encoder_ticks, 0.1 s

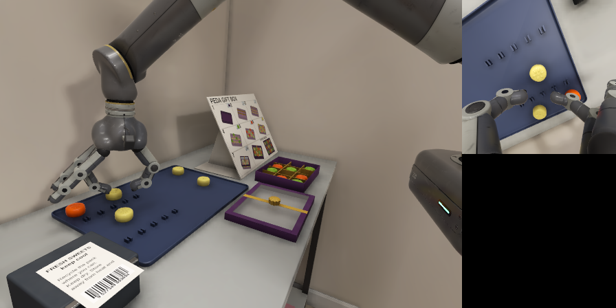R joints -6 54 -7 72 -7 62 -71, 745 32 886, 3 4 -100, 65 76 5, 39, tips 0 -32 158, 30 124 157, 0 30 160, -30 125 157. Torso joints 773. Base. Camera 328 464 1156, 32 -90 -29, -94 -35 6
1979,2658,1965,2868,1972,2758,1245,39,0,-32,158,30,124,157,0,30,160,-30,125,157,773,0,0,2048

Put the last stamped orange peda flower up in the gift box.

1980,2732,1983,2722,1933,2837,1178,39,0,-33,158,30,124,157,0,30,160,-30,124,157,774,0,0,2048
